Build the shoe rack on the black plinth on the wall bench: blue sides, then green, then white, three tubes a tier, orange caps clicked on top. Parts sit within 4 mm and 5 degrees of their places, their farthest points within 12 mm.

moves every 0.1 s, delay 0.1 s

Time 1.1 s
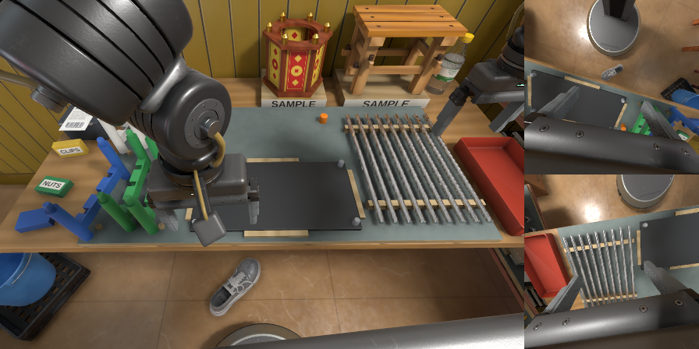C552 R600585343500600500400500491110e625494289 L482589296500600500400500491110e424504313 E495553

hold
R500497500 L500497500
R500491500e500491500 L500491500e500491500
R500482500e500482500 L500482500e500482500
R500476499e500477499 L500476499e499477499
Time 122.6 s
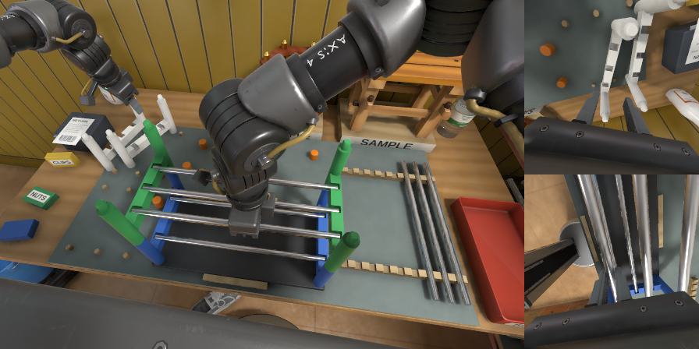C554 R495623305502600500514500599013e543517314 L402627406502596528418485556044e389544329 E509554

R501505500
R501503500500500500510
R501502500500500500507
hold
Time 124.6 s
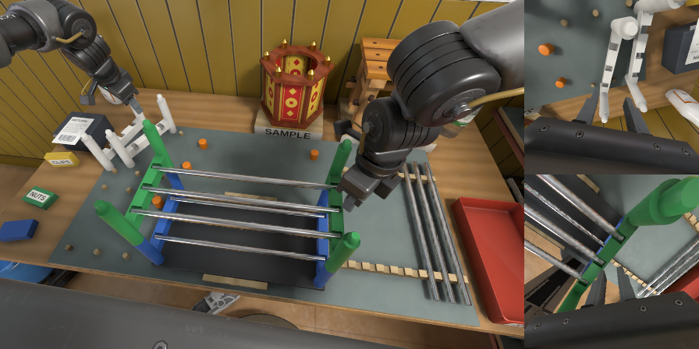C554 R549613314500600500576500565020e600510306 L402627406501596528418485555044e389544329 E509554

R560511510500523500500
R559511510500523500500
R561511510500523499500e548523471
R560512510501523499500
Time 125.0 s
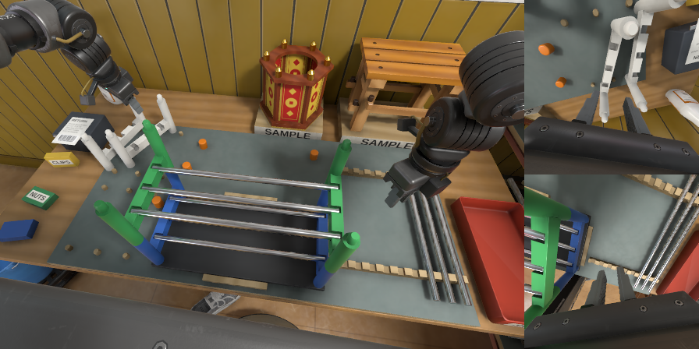C554 R574618318500600499593501536020e622516296 L402627406501596528418485555044e389544329 E509554

R558515510501522500500e538527471
R557520510500522500500e531529475
R549530509500519499500
R541541508500516499500
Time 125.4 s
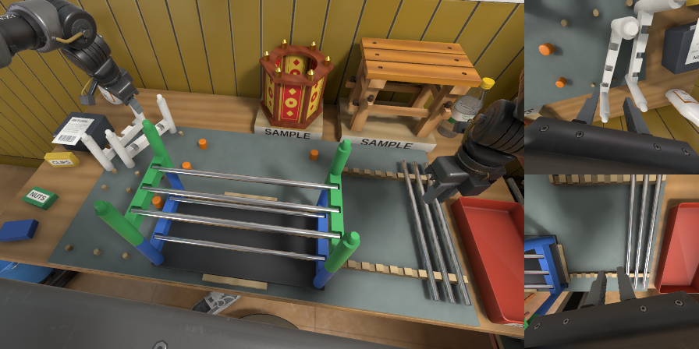C554 R599625322499600500600501504020e638528284 L402627406501596528418485555044e389544329 E509554

R527549505501510499500e509538497
R516553503501506500500e503541502
R506544502
R501530501
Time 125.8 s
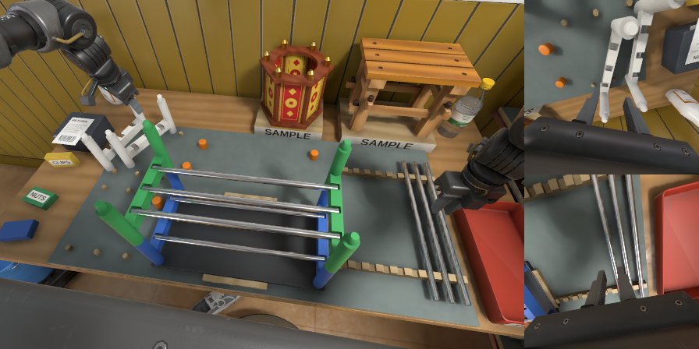C554 R612644324500600499599500487020e643543282 L402627406501596528418485555044e389544329 E509554

R498514500
R498505500500500499500
R498500500
R499499500500500500500
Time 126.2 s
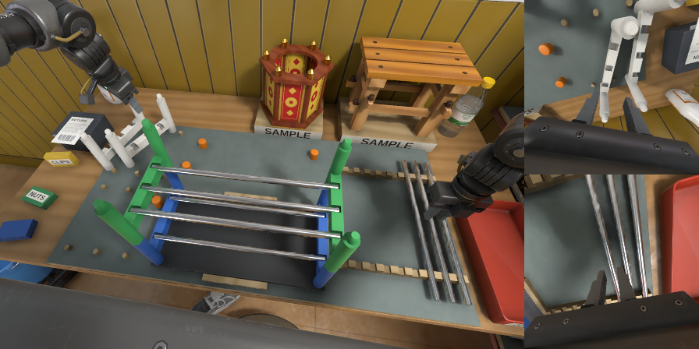C554 R613652324500600500599500486020e642547284 L402627406501596528418485555044e389543329 E509554

R500500500 L500501500
L500508499
L500519499
L500533499
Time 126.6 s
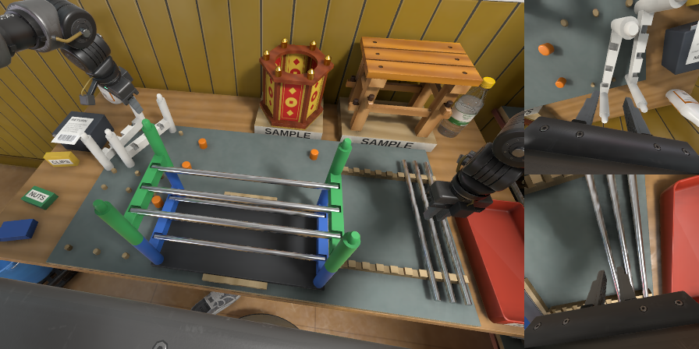C554 R613652324500600500599500486020e642547284 L402628406501596528418485555044e389544329 E509554

L500543500
L499543500
L499540500
L500537500
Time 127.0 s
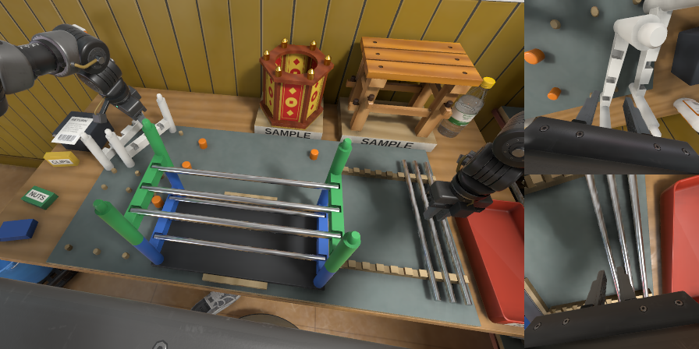C554 R613652324500600500599500486020e642547283 L402644405501596527418485556044e391554330 E509554

L500535499
L500530499e510517502
L500523500
L500512500
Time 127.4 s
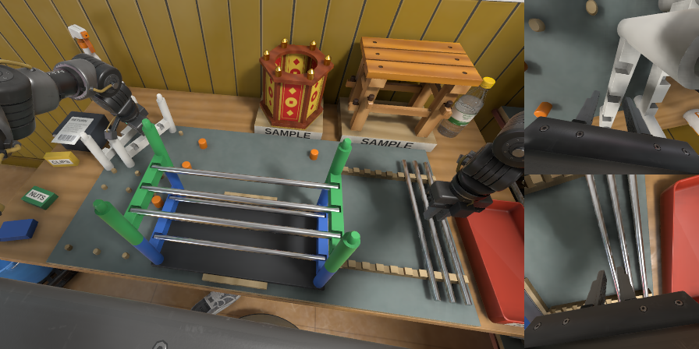C554 R613652324500600500599500486020e642547284 L402659405501596527418485555044e395564331 E509554

hold
hold
L500499500500500500460
L500500500500500500460
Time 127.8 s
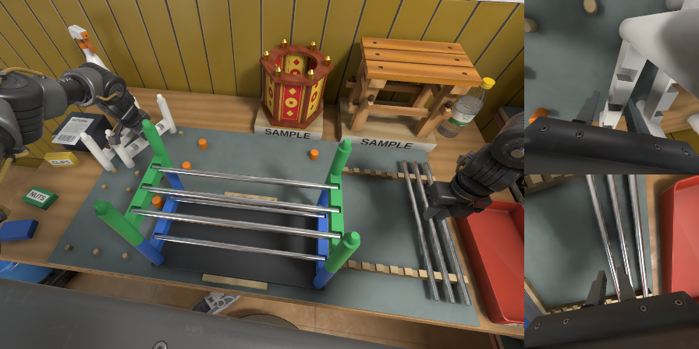C554 R613652324500600500599500486020e642548284 L402662405501596528418485555044e396566331 E509554

L500500500500500500460
L500500500500500500472
hold
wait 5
L500490500
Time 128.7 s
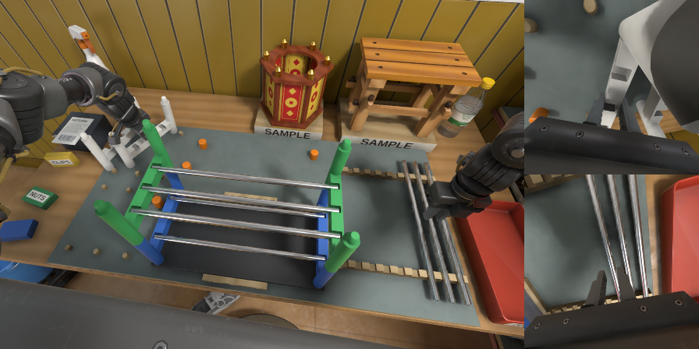C554 R613652324500600500599500486020e642548284 L402662405501596528418485555025e397566331 E509554

L501478499
L505462496500503501500
L510451492499506502500
L520446486497511503500
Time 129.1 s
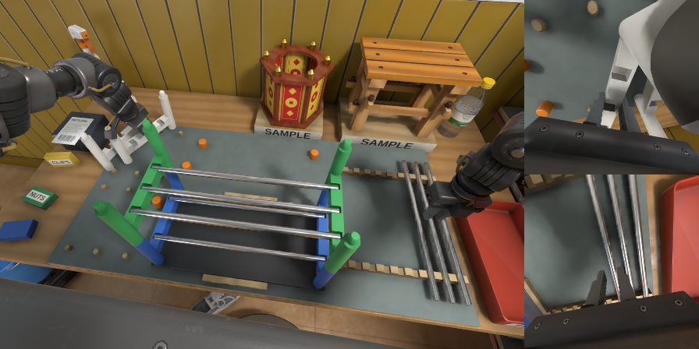C554 R613652324500600500599500486020e642548283 L403654404501596528419484557025e393560330 E509554

L529450480496515504500e494462497
L538458475496520505500e498465498
L543467471495523506500e505471501
L547472469494525506500e511475504
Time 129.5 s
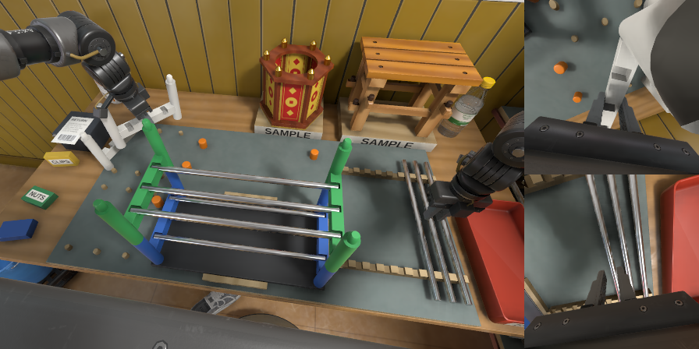C554 R613652324500600500599500486020e642547284 L414633397501597524434482573025e389544329 E509554

L548475468494526506500e516477506
L549476467494527505500e520477507
L550476466494527505500
L550476466494527504500
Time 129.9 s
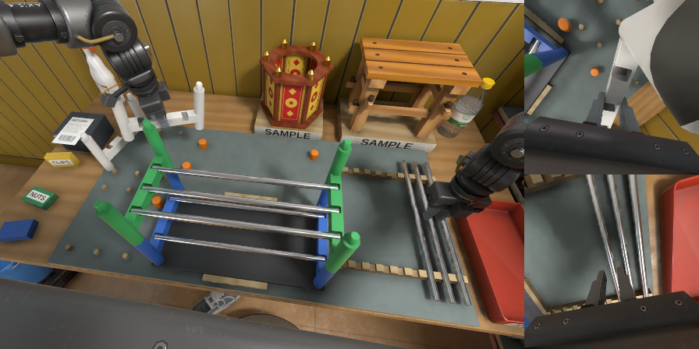C554 R613652324500600500599500486020e642548284 L434622384500599517466484593025e394534330 E509554

L549476467494527503500e529473506
L549476467494527503500e535468505
L549476467494527503500e536471504
L550475466494527502500e536476503
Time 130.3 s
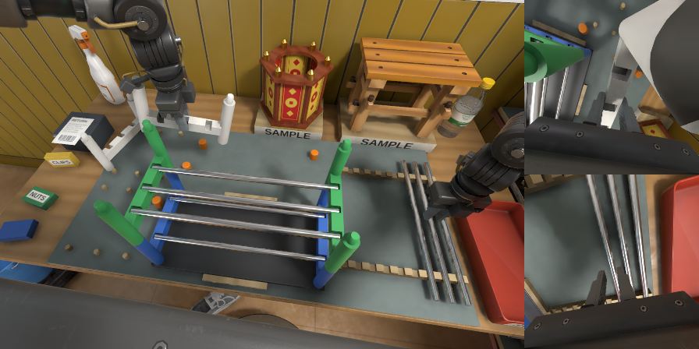C554 R613652324500600500599500486020e642548284 L454612370500600509505491599025e406523333 E509554

L549475466494527502500e537477501
L548475467494527501500e541471497
L548476467493527500500e542471494
L548476467494527500500
